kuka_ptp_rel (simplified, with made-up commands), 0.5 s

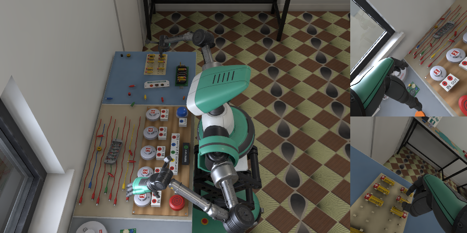R joints -10 116 -25 73 88 -44 89, 392 -762 44, 9 0 -100, 0 -100 0, 9, tips 15 29 124, 15 64 125, 6 43 74, -10 40 66, -21 39 59. L joints 101 110 -61 128 105 -78 7, 359 375 245, 0 0 -100, -97 26 0, 96, tips 15 12 123, 21 -106 124, 4 -106 125, -13 -107 122, -28 -104 102. Torso joints 220. Base. Camera 144 1052 1563, 6 -64 -77, -100 -6 -4

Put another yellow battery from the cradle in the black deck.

R: PTP_REL {A1 -3.17, A2 -1.48, A3 2.32, A4 -1.19, A5 -1.06, A6 -0.16, A7 1.10}
R: GRIP(9.3)
L: PTP_REL {A1 -0.01, A2 -0.07, A3 0.03, A4 0.00, A5 -0.04, A6 -0.03, A7 0.07}
